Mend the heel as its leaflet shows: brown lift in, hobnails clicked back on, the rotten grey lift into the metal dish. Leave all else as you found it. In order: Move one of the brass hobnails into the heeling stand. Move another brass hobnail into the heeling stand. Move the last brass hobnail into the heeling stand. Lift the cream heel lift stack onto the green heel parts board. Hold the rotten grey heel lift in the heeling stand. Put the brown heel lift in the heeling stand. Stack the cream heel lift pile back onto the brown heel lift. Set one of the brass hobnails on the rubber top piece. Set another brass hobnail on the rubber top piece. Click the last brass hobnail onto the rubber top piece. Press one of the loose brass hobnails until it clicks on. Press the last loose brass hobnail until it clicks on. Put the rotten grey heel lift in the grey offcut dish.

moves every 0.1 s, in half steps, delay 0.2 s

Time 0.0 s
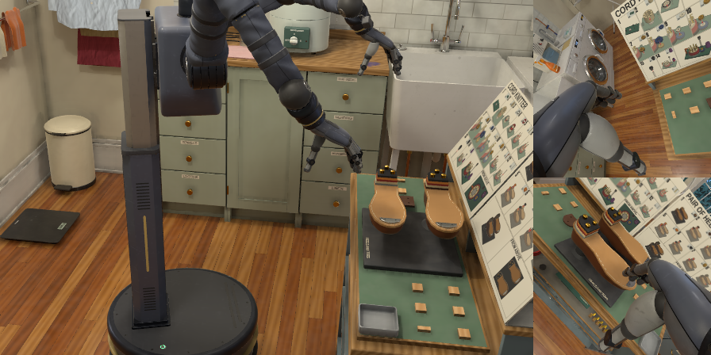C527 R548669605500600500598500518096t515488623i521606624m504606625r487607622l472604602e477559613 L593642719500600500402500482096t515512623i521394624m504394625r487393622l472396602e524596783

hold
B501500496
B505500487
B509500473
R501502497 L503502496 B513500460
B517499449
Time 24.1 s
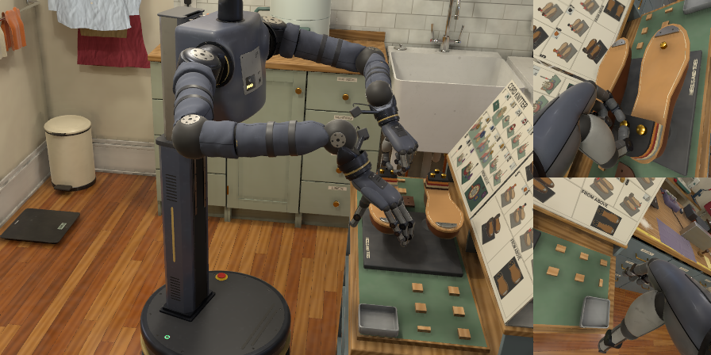C527 R568676544500600500589500454096t515488623i521606624m504606625r487607622l472604602e468636570 L596691644500600501443499582001t517467608i519445610m507456566r490460558l479460553e590642745

L499484503
hold
Lm500499499r499499499l500499499
hold
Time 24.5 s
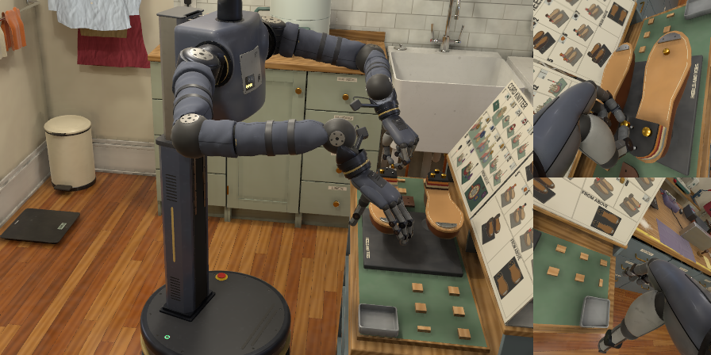C527 R568676544500600500589500454096t515488623i521606624m504606625r487607622l472604602e468636570 L597687644500600500443500582001t518467608i518445610m507456563r491459557l478459551e590641745

L497500499t502480486i505521482r499498499
L493500483500498500500t502485489i504518486
L490500464500496500500t501488491i503515488
L488500443500494500500t501490493i503513490e490496442
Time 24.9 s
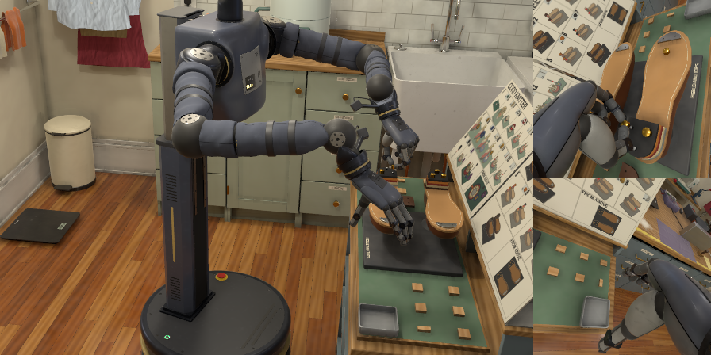C527 R568676544500600500589500454096t515488623i521606624m504606625r487607622l472604602e468636570 L596687642500600500442500582001t518467608i519445610m507455563r490457556l478458551e590641743

L483502428500492500500t500491494i502512491e484494427
L480512418500490500500t500493495i502511492e475502414
L480520418499490498500i502511493e469510415
L481528424499490498500t500494496i502510493e465512424
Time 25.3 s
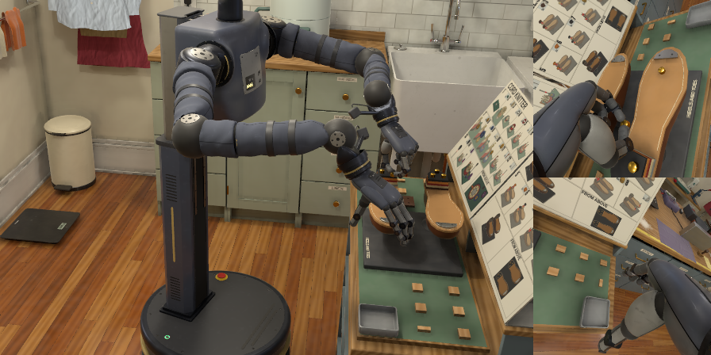C527 R568676544500600500589500454096t515488623i521606624m504606625r487607622l472604602e468636570 L593688627500600501437499578002t518467607i519445609m507455563r490457556l478458551e586640727

L484534434498492501500
L488530452497494499500t500495496i501509494
L491526471499496498500
L496522484
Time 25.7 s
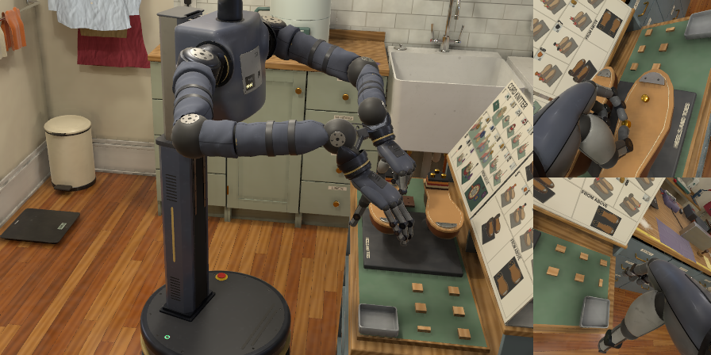C527 R568676544500600500589500454096t515488623i521606624m504606625r487607622l472604602e468636570 L589695613500600500433500574001t517467607i523445609m507455563r490457556l478458551e579643712

L499520494
L500512500
Lt502496497i499509494
hold
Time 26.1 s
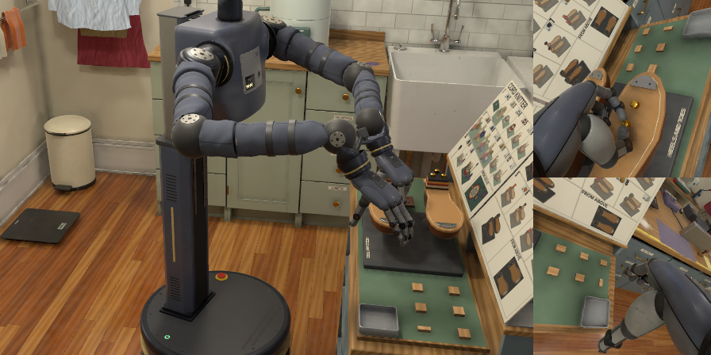C527 R568676544500600500589500454096t515488623i521606624m504606625r487607622l472604602e468636570 L588699611500600500432500574002t517467607i522445609m507455563r490457556l478458551e577645710

hold
Lt500498498i500505497
Lt499500500i501500500
Lt499502500i501499500
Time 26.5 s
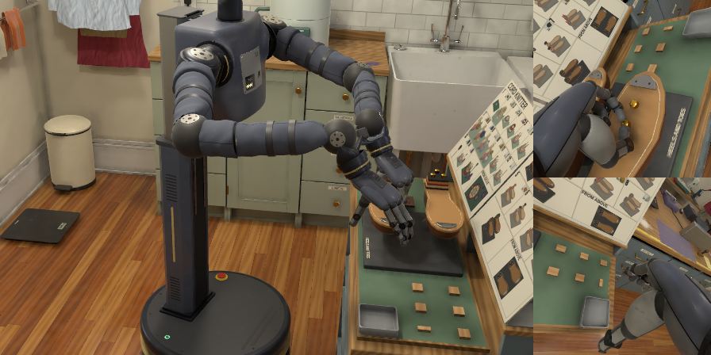C527 R568676544500600500589500454096t515488623i521606624m504606625r487607622l472604602e468636570 L588699611500600500432500574002t518467607i520445609m507455563r490457556l478458551e577646710

Lt499503500i500497500
Lt500504500i501496500
Lt500507500i500489500m500501503r500501502l500501501
Lt500505500i498491499m500501507r501503503l501503503
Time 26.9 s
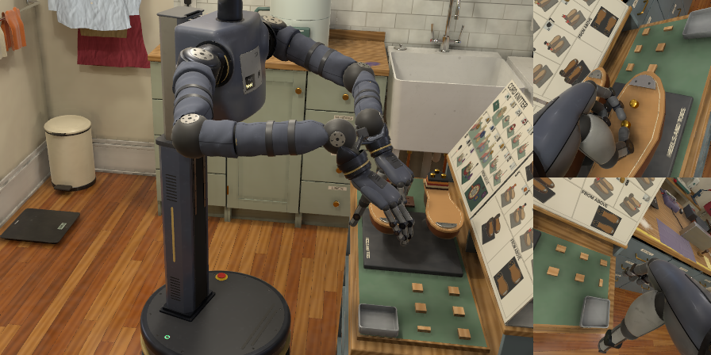C527 R568676544500600500589500454096t515488623i521606624m504606625r487607622l472604602e468636570 L588699611500600500432500574006t517470607i521442609m507455563r490457556l478458551e577646710

Lt500501500m500502507r500502506l500501504
Lt500499499m500501507r500501504l501501503
Li498500499m500500505l501501506
L501490502r500500502
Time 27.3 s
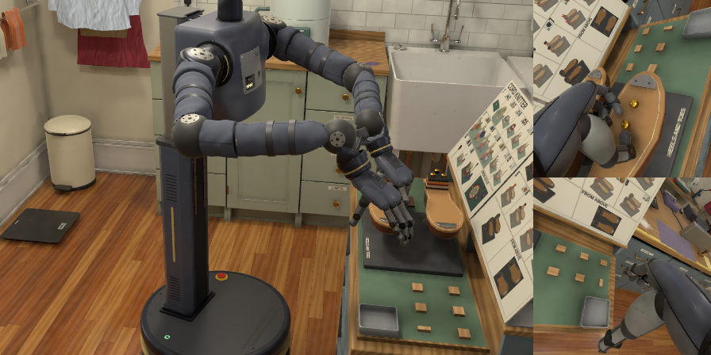C527 R568676544500600500589500454096t515488623i521606624m504606625r487607622l472604602e468636570 L588699611500600500432500574013t517473607i519433608m507457570r490460561l478460554e577646710

L501472506r500500502
L500460525500502500500r500500502
L501460549500506500500r500500502
L502464573500508500500m500500501r500500502e542478571
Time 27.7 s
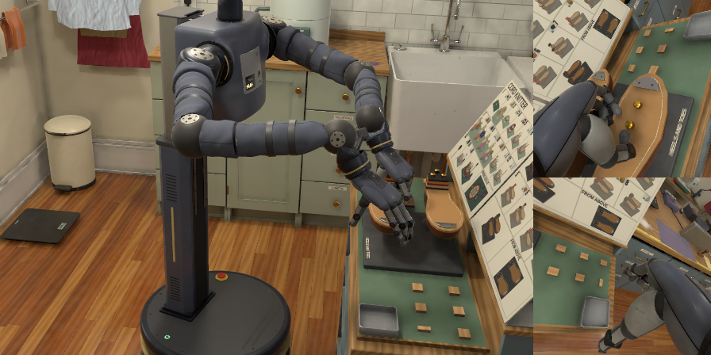C527 R568676544500600500589500454096t515488623i521606624m504606625r487607622l472604602e468636570 L588694613500600500433500574013t517473606i518433608m507457574r490460563l479461559e579644713

L502466589501510502500r500500502
L503472596501512502500
L500486595501512502500
L499498580501508502500
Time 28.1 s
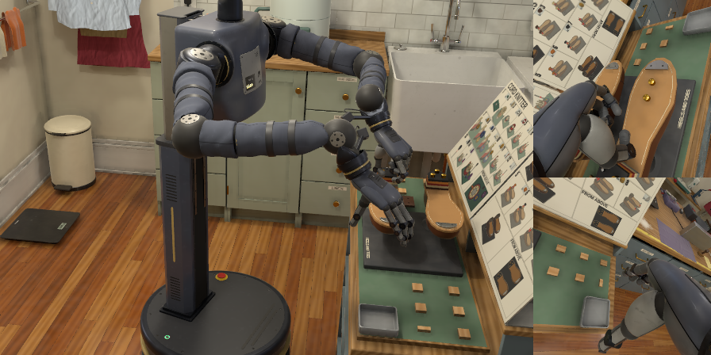C527 R568676544500600500589500454096t515488623i521606624m504606625r487607622l472604602e468636570 L589687631500600500438500579013t517473606i518433608m507457574r490460566l479461559e588640731

L499504559501506502500
L501504536
L500502513
L499500503500502500500
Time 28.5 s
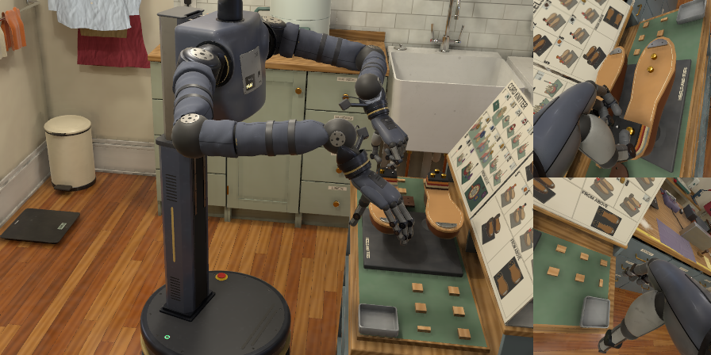C527 R568676544500600500589500454096t515488623i521606624m504606625r487607622l472604602e468636570 L589686645500600500442500582013t517473606i518433608m507457574r490460566l479461559e590641745

hold
L500500500
L502506499
L502518499
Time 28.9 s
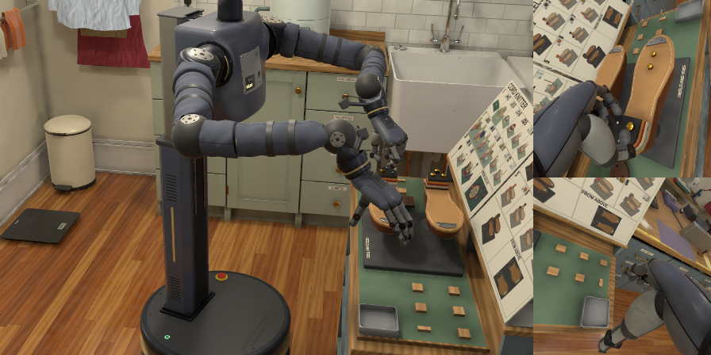C527 R568676544500600500589500454096t515488623i521606624m504606625r487607622l472604602e468636570 L589686645500600500443500582013t517473606i518433608m507457574r490460566l479461559e590641745

L502524499e499504498
L500524500
L500516500
hold
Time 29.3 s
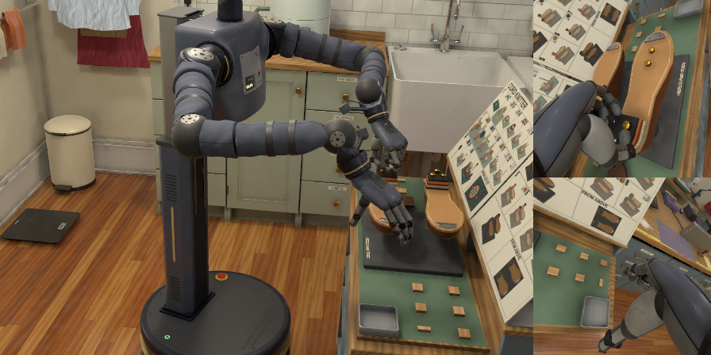C527 R568676544500600500589500454096t515488623i521606624m504606625r487607622l472604602e468636570 L589691645500600500443500582013t517473606i518433608m507457574r490460566l479461559e590642745

L500502500
hold
hold
Lt500495500i500505500
hold
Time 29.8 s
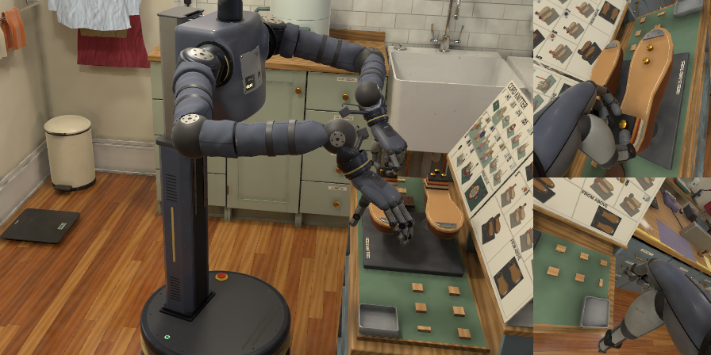C527 R568676544500600500589500454096t515488623i521606624m504606625r487607622l472604602e468636570 L589692645500600500443500582013t517473606i518433608m507457574r490460566l479461559e590643745

Li500505500
Lt500498500i500505500
Lt500503500i501505500
Li501505500
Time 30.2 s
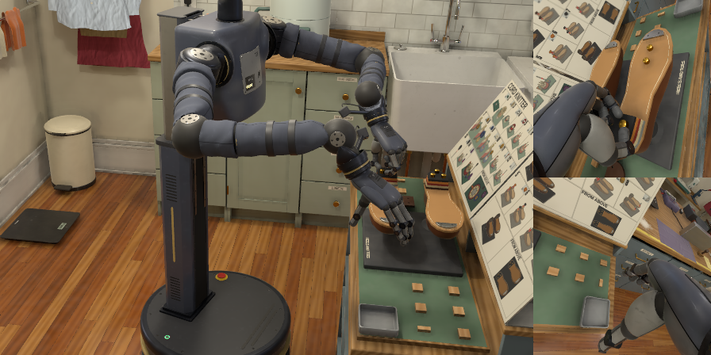C527 R568676544500600500589500454096t515488623i521606624m504606625r487607622l472604602e468636570 L589692645500600500443500582006t517469606i518439608m507457574r490460566l479461559e590643745

Li501505500
Li500505500
Lt500499500i500501500
Lt501494498i501504497m500500499r500500499l500499499
Lt501486494i502511492m500500497r500500497l500500498
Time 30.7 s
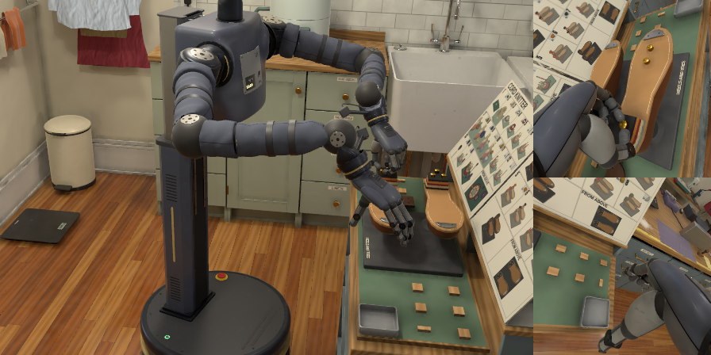C527 R568676544500600500589500454096t515488623i521606624m504606625r487607622l472604602e468636570 L589692645500600500443500582006t517472606i519445608m507457574r490460566l479461559e590643745

Lt502480490i504518487l501500497
L498498501t502480489i503519485m500500497r500500497l501500497
L497494499t502479487i503522483m500500497r500500497
L500490500t503479487i505523483m500500497l501500498
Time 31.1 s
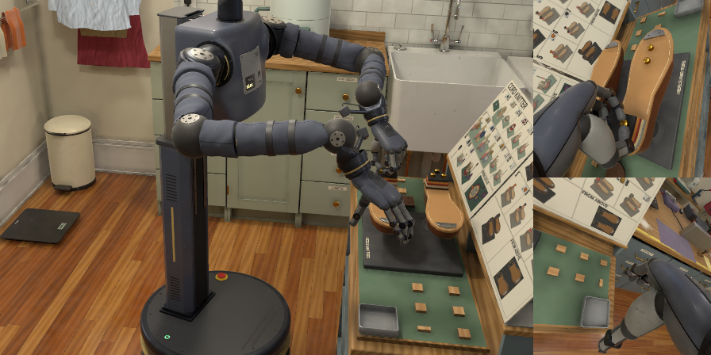C527 R568676544500600500589500454096t515488623i521606624m504606625r487607622l472604602e468636570 L589692645500600499443500582001t517467606i519444609m507457571r490460563l479461557e590643745

L502484499i505523482m500500497r500500497l500500498
L503478501m500500497l500500498
L501472502
L498476501t502478484m500500497r500499498l500499498
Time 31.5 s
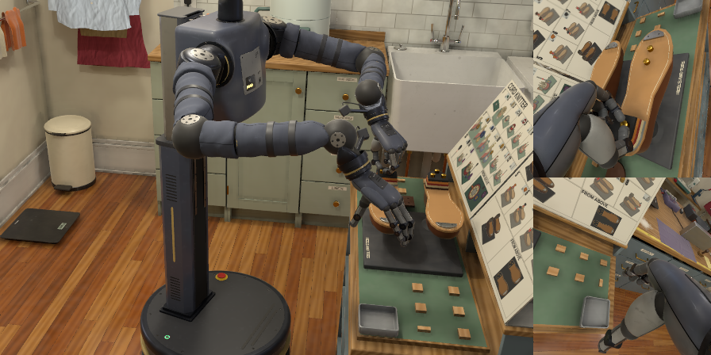C527 R568676544500600500589500454096t515488623i521606624m504606625r487607622l472604602e468636570 L590690645500600500443500582001t518467608i519446609m507456567r490460559l479461554e590642745

L498492501
L500500500
Lm500499498r500499499l500499499
hold
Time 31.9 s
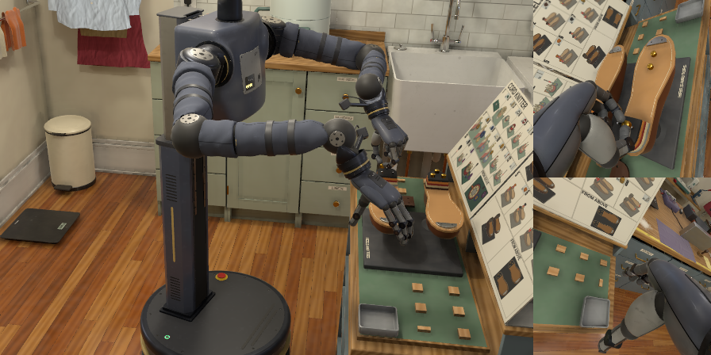C527 R568676544500600500589500454096t515488623i521606624m504606625r487607622l472604602e468636570 L589687645500600499443501582001t520467608i519446609m507456565r490459558l479460552e590641745

hold
L500500482500498500500t500480485i505520483m500499499r499499499l500499499
L501500459500494500500t499484489i504517487
L502506438502490499500t498487491i503514489r499499499
